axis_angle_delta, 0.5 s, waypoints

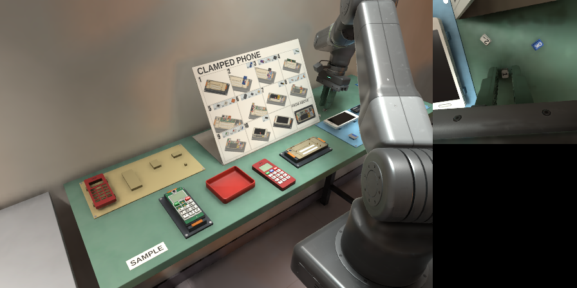R 577 -429 28, 1 17 -99, 100 -6 0, 17. Base. Camera -87 442 594, 70 -41 -58, -53 -85 -4

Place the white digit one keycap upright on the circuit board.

position: -0.1 0.0 -1.1; rotation: -0.51 -0.86 -0.11 0.1
base: 0.0 0.0 0.0
